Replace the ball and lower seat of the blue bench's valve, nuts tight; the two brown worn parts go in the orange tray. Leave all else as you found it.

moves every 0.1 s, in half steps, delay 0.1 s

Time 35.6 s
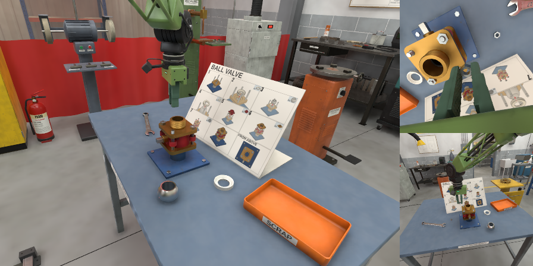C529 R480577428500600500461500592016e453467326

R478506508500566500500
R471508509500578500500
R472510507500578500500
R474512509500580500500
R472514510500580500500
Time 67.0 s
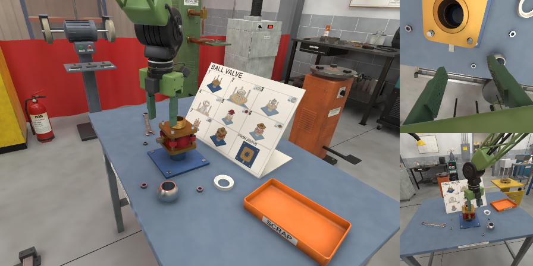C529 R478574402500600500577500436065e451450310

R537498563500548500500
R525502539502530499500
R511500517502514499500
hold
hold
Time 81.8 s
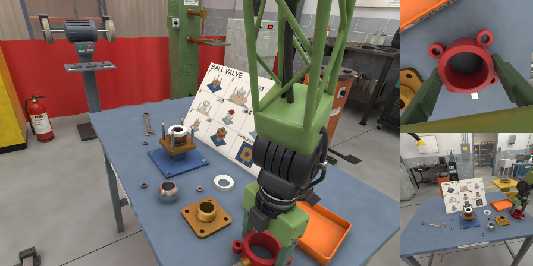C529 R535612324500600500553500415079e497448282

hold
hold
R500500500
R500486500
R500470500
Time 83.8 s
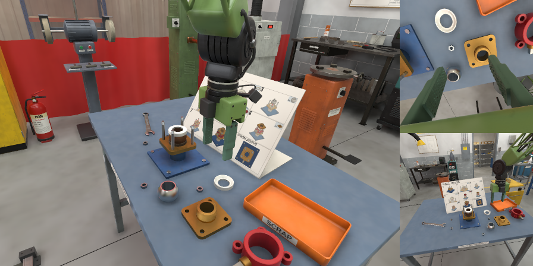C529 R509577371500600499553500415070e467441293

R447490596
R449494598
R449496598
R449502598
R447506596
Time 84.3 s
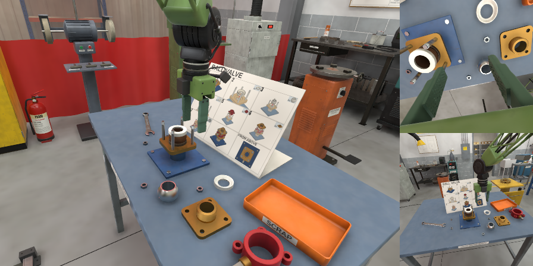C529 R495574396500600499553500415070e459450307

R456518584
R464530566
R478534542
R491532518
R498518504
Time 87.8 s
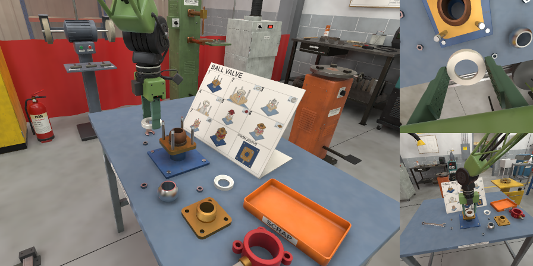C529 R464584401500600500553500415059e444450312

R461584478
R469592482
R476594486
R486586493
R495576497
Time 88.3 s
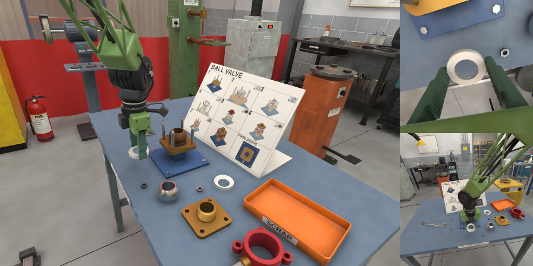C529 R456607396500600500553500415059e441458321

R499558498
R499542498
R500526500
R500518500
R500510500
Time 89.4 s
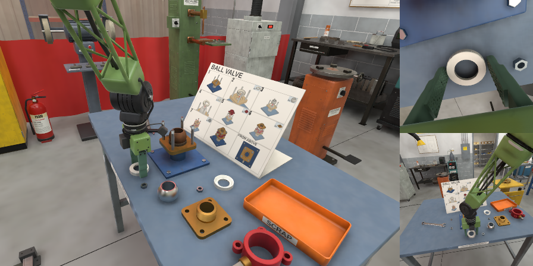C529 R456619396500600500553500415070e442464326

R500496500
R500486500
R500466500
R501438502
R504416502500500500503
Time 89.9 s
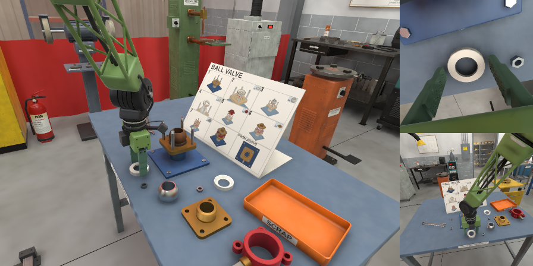C529 R456613396500600500553500415070e442460323

R509404505
R518406509
R526412515
R535416520
R540428524
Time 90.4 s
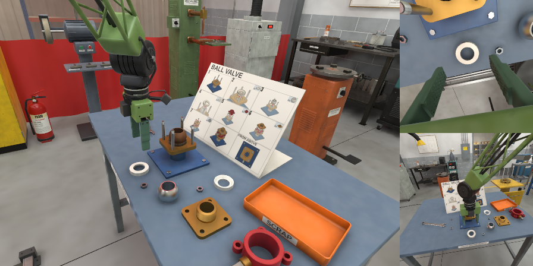C529 R460589399500600500553500415073e443450312

R546440527
R551456530
R558468532
R564486536
R566500536
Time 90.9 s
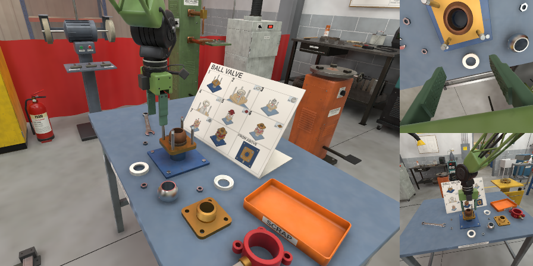C529 R474576407500600500553500415073e450452313

R557522533
R542534525
R524538514
R509530505
R500516500
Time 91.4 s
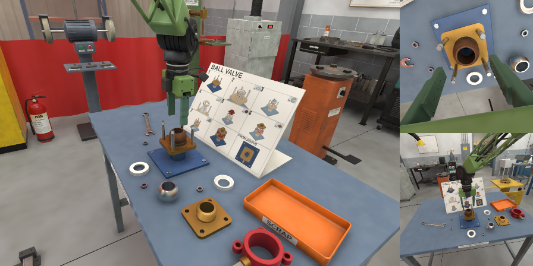C529 R485582414500600500553500415073e456460319

hold
hold
hold
R498514501
R498528501
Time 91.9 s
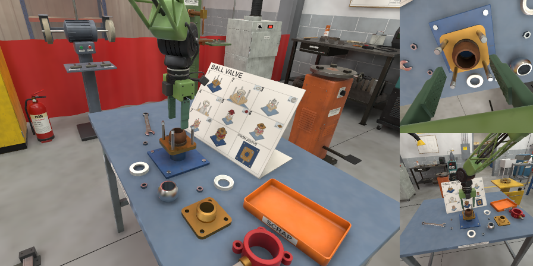C529 R485584414500600500553500415073e456461320

R500544500
R499550498
R499546498
R500536500
R500524500
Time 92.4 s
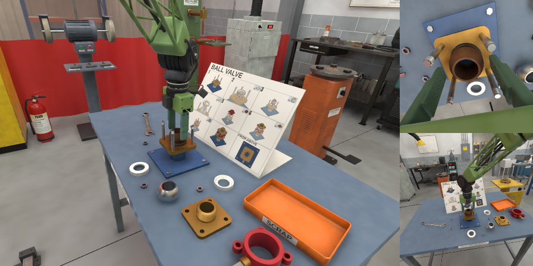C529 R485595414500600500553500415073e457466324

R500518500
hold
hold
R500500500500500500475
hold
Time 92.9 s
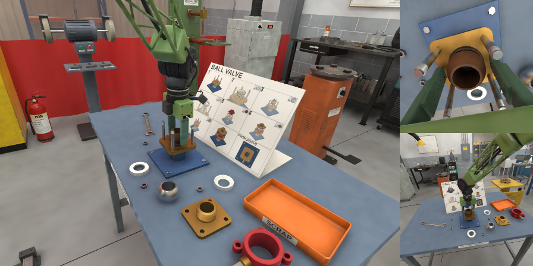C529 R485598414500600500553500415073e457467324

hold
hold
hold
hold
hold
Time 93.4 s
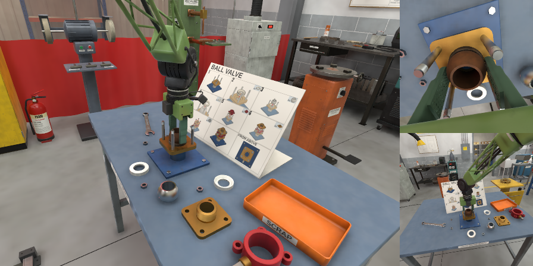C529 R485598414500600500553500415057e457467324

hold
R500482500
R500460500
R500428500
R500406500
R502402499
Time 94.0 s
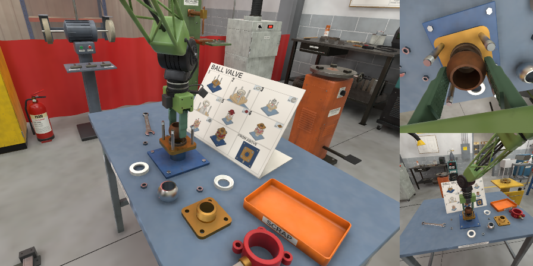C529 R485588414500600500553500415057e456461320

R505410496
R520428483500504500500
R538440468500510500500
R560458453500514500500
R572474443500516500500
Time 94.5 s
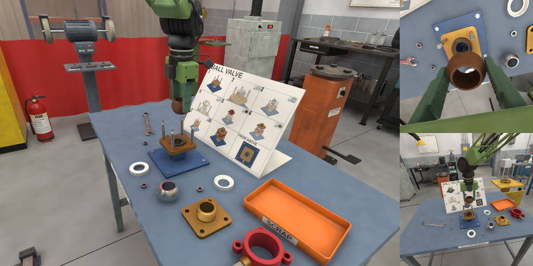C529 R491568409500600500549500413057e458452310

R578488435500518500500
R581496432500520500500
R583502431500520500500
R581506432499518498500
R581508432499518498500
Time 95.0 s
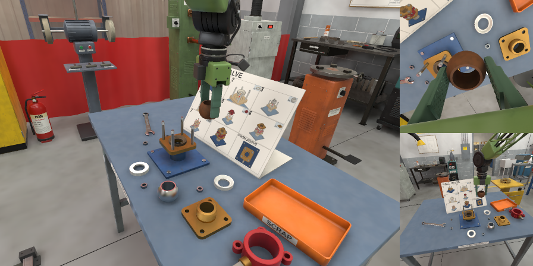C529 R512567392500600501533501406057e469447300

R580512433500520500500
R581512432500520500500
R580516433498518501500
R581520435500518500500
R580524436500518500500
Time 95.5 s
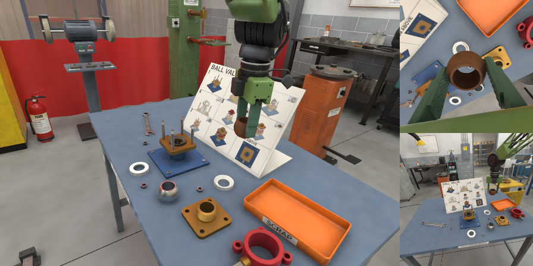C529 R534571374499600500516500401057e482447292

R577528436499518498500
R575534437499518498500
R574538438500518500500
R572542440500516500500
R566548445500516500500
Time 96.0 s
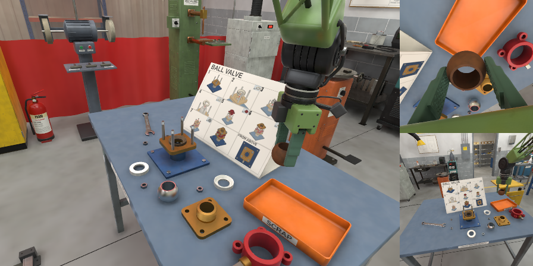C529 R555581358500600500500500400057e496450286

R559550448500514500500
R552554456499512498500
R545556463499510498500
R532556473500508500500
R523558481500506500500
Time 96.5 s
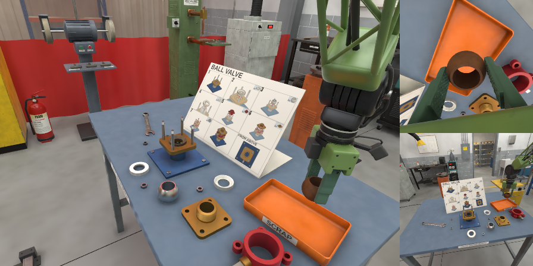C529 R569595346500600500488500401057e508458285

R512546490
R503534495
R502516499
hold
hold
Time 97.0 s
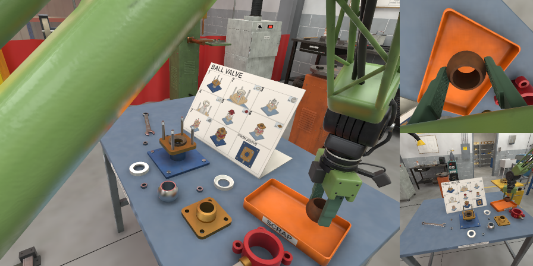C529 R572605344500600500486500401057e512462287

hold
R499514498
R499530498
R500540500
R500536500
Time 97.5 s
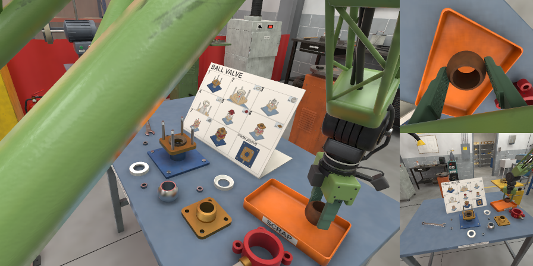C529 R572610344500600500486500401057e514465288

R500528500
R501518502
R500508500
hold
hold
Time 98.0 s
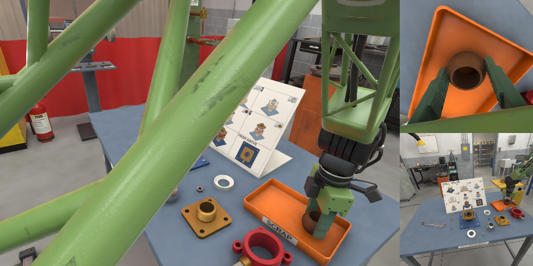C529 R572615344500600500486500401057e515468290

R500502500500500500515
hold
hold
hold
R500490500
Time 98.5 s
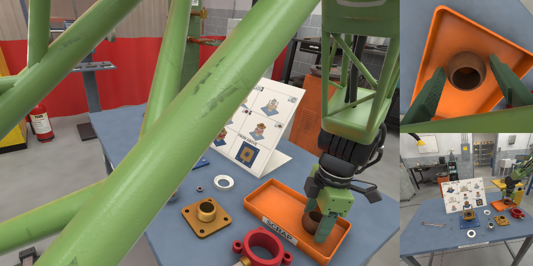C529 R572616344500600500486500401072e515468290

R500474500
R498452501
R497434503
R492426506500498500495
R483434514500496500500
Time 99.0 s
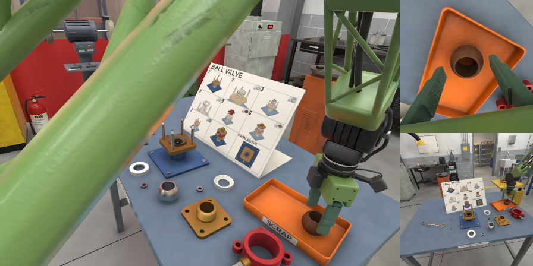C529 R572604345500600500486500401072e510460286

R469444526500494500500
R459450535500490500500
R448452544500488500500
R437456553500486500500
R429460559500484500500
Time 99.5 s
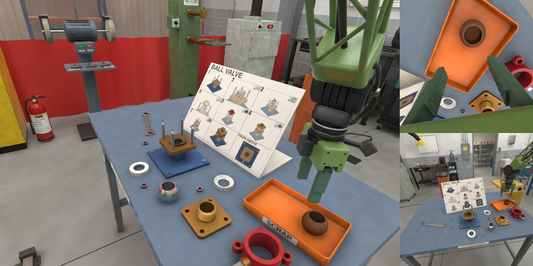C529 R561590353500600500495500400067e499453287

R425464563500482500500
R422472565498480501500
R420476567498480501500
R420480567501482502500
R419482565501482502500
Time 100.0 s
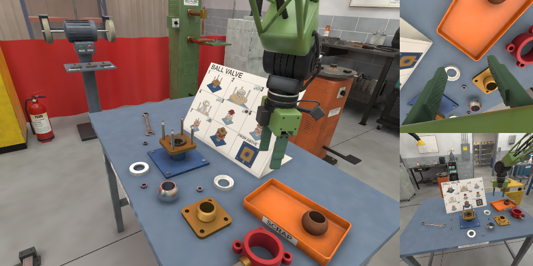C529 R540581370500600500512499401067e485450294

R419486565500482500500
R419490568500480500500
R417492569500480500500
R419496568501482502500
R419498568501482502500
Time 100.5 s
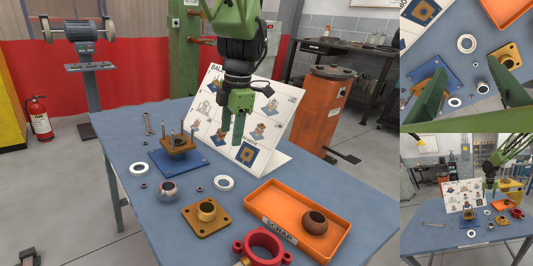C529 R518578387500600499529499404067e472451303

R419498568500480500500
R416502568500480500500
R417500566500482500500
R423500564501482502500
R429500562501482502500
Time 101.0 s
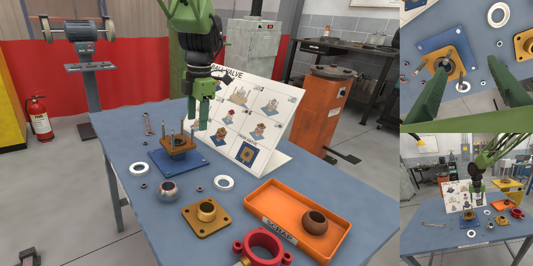C529 R496578405500600500545499411067e460456313

R443504547500488500500
R465510529500492500500
R485528513
R495554504
R497564503
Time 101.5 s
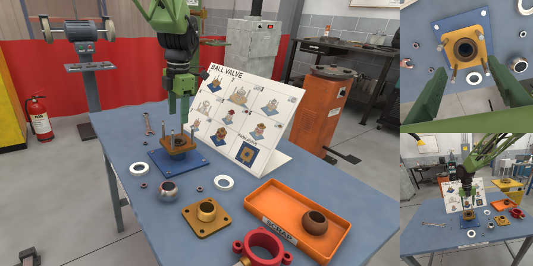C529 R485582413500600500553500415067e456461320

R500550500
R499528498
R500512500
R500504500
hold
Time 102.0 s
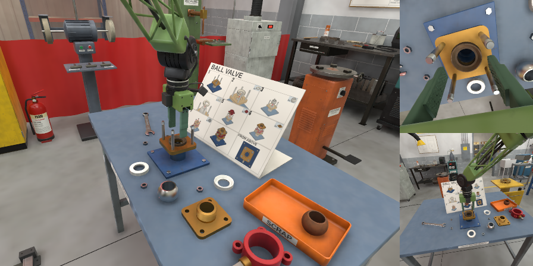C529 R485592414500600500553500415067e456464322

hold
R500514500
R500528500
R500536500
R500534500
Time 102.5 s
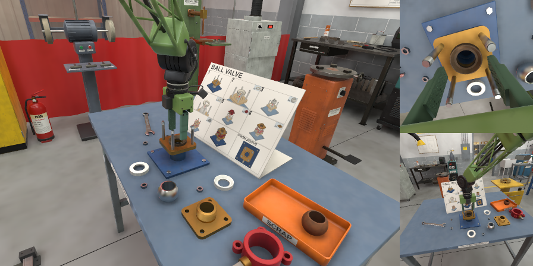C529 R485596414500600500553500415067e457466324

R500526500
R500520500
hold
R500504500
R500500500500500500488
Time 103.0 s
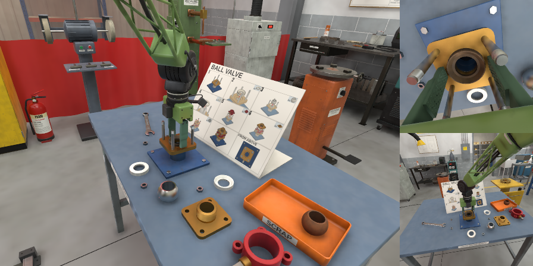C529 R485601414500600500553500415067e458468325

hold
R500500500
hold
hold
hold
R500482500
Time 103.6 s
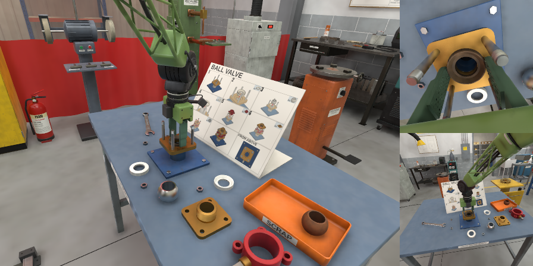C529 R485601413500600500553500415058e458468325

R500460500
R500430500
R500412500
R502416499
R506438495
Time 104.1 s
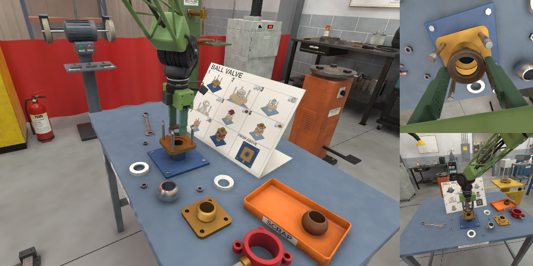C529 R485585413500600500553500415058e456460319

R526464481500506500500
R549476462500510500500
R570486447500514500500
R581494438500518500500
R585500434500518500500
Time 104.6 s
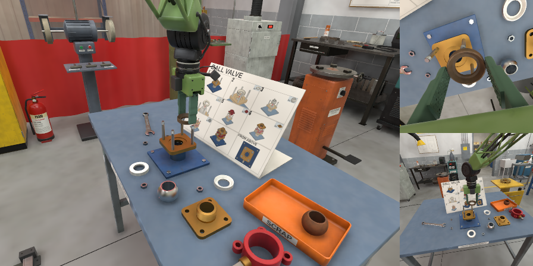C529 R496577405500600500546500411058e463454311

R587502433500518500500
R588502434500518500500
R587506433499518498500
R587512433499518498500
R585516434500518500500
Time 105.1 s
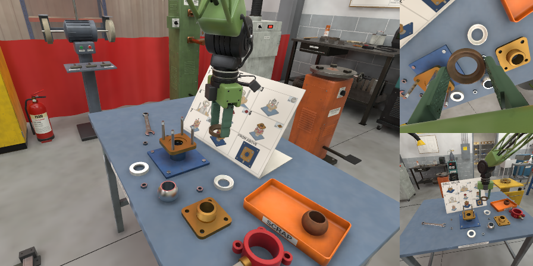C529 R518578389500600500532500405058e473452303

R584522435500518500500
R582528436499518498500
R581534438499518498500
R579540439500516500500
R572548445500514500500
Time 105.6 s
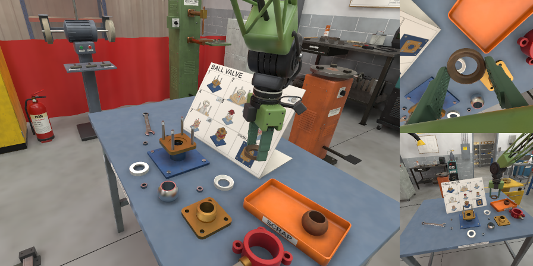C529 R543586371500600500514500401058e490454295

R562554453500514500500
R547556463500510500500
R535556473500506500500
R518548485499504498500
R509538492
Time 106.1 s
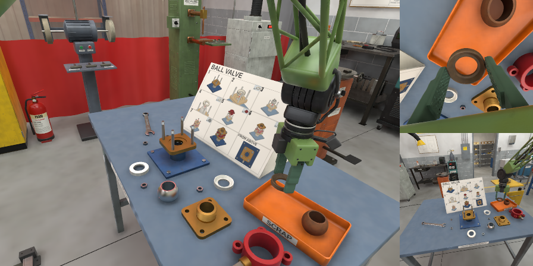C529 R556600361500600500504500400058e501461295

R502518499
R500504500
hold
hold
R494508499
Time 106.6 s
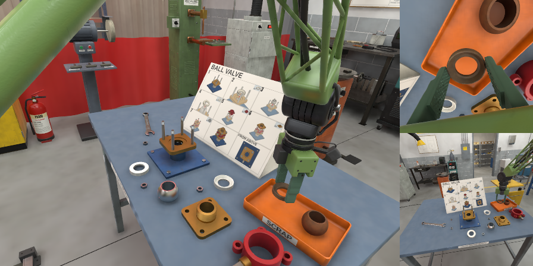C529 R557604360500600500504500400058e502462296

R490518498
R490536498
R492546496
R496546498
R499534498
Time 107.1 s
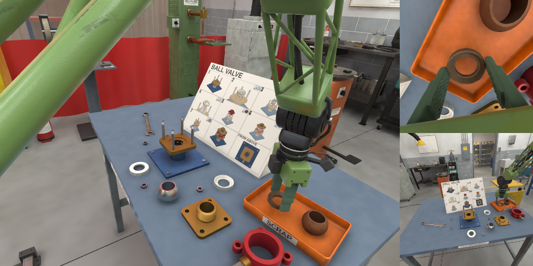C529 R555613360500600500504500400058e504466299

R500524500
R500516500
R500508500
hold
hold
